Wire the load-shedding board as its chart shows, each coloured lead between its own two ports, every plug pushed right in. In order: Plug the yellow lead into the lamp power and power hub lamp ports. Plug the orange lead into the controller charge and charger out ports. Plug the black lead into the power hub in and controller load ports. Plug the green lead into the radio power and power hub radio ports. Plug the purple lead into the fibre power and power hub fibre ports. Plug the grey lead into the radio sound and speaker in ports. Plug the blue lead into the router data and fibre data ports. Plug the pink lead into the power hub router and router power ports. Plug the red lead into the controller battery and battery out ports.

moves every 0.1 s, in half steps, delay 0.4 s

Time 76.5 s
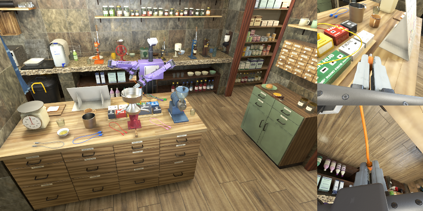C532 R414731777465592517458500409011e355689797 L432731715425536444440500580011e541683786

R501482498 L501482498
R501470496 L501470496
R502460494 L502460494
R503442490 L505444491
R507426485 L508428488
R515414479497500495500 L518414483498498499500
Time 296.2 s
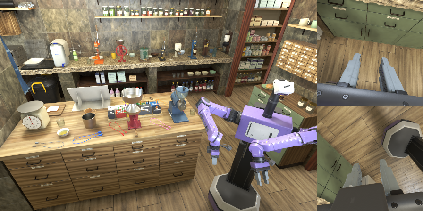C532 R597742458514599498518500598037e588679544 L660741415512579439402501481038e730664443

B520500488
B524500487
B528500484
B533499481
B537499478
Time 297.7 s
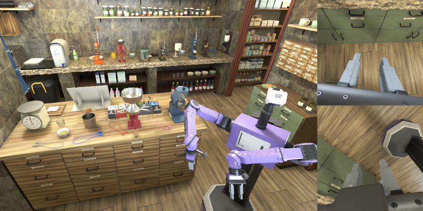C532 R555741447512599495538500592037e563679532 L607741392499578438400501502038e681664404

R497502501 B570497457
B572497457
B573497455
B574497455
B575497454
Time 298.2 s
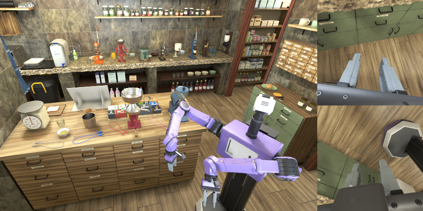C532 R525741444511599493551500586037e543679527 L570741382491578439401501516038e640664382

B576496454
B576496453
B575496455
B574497456
B574497456
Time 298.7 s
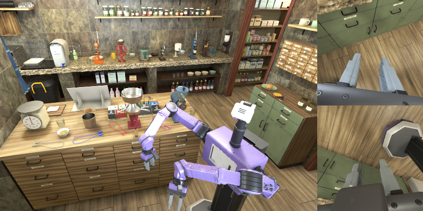C532 R485741446510599491566500575037e520679524 L517741377480578441406501534038e591664365

B573497455
B571497456
B570497458
B568497459
B566497460
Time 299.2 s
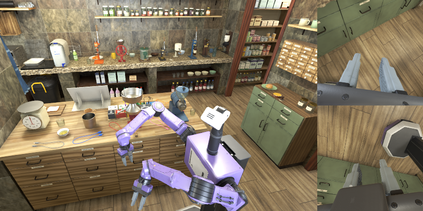C532 R452741453509599489577500564037e497679525 L472741380471578445412501548038e538664356

B563497462
B560497464
B557498467
B554498470
B551498471
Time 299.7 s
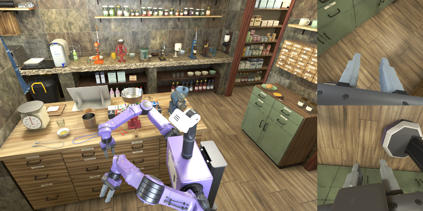C532 R419741467507599488586500550037e475679530 L427741391462579451422501562038e489664357

B548498473
B544499476
B539499479
R503498499 B535499481
L505498497 B531499483
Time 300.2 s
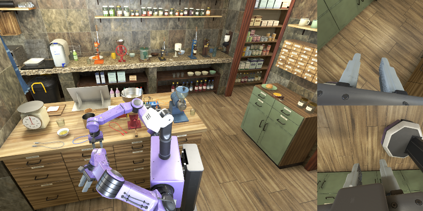C532 R392741484505599487593500537037e459679537 L389741408455579457432501573038e449664363

B527499486
R501498498 B522500490
B518500493
B513500494
B508500495
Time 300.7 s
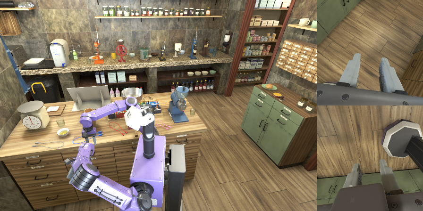C532 R377741496504599487596500528037e449679543 L367741420451578461439501579038e422664371

B504500497
hold
hold
hold
hold
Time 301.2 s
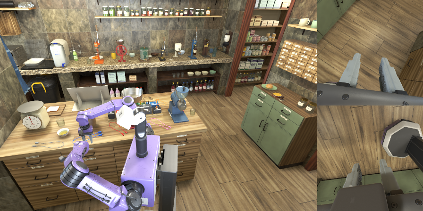C532 R370741500504599487597500526037e443679545 L358741425450579463441501581038e412664373

hold
hold
hold
hold
hold
